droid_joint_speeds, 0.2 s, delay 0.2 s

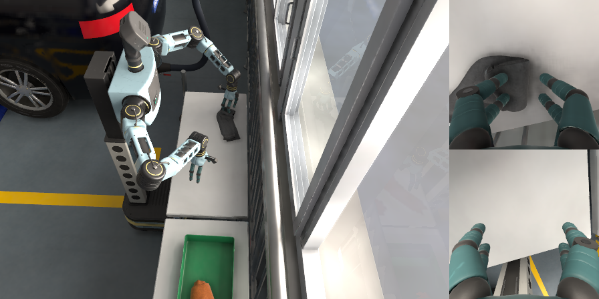R joints 78 71 -103 132 -110 74 -6, 335 -237 124, 0 0 -100, -35 -94 0, 112, tips 18 -66 131, 19 66 131, -19 66 131, -19 -66 131. L joints 77 52 -111 82 95 -58 -91, 467 293 29, -8 -12 -99, 48 87 -14, 47, tips 19 31 131, 19 -32 131, -19 -32 131, -19 32 131. Torso joints 728. Base. Camera 459 -1157 1462, 0 62 -79, 100 3 2

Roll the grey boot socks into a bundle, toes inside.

[0.00, -0.02, 0.00, -0.02, 0.01, 0.00, 0.00, 0.00, 0.000, 0.000, 0.000, 0.000, 0.000, 0.000, 0.000, 0.000, 0.000, 0.000, 0.000, 0.000, -0.01, -0.01, 0.00, 0.00, 0.00, 0.00, 0.01, 0.71, 0.000, -0.018, 0.000, 0.000, 0.006, 0.000, 0.000, 0.006, 0.000, 0.000, -0.014, 0.000, -0.001, 0.000, 0.000, 0.00]
